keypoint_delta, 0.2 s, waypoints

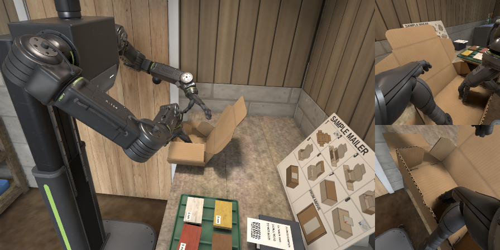R -40 589 868, -35 93 5, 89 32 32, 81, tips 13 -16 100, 17 92 103, 4 93 102, -10 96 99, -24 93 82. L 37 492 966, -24 81 -54, -84 10 53, 81, tips 13 31 89, 18 -110 90, 4 -111 91, -10 -111 88, -26 -104 71. Base. Camera 1440, 1 48 88, 100 -2 0

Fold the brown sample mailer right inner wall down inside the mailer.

R502506499497497499496501499t499500500i501503498m498511498l500500500 L511526536479436429493439454t499500500i500500500m501500499r500500500l500499498 B500500500
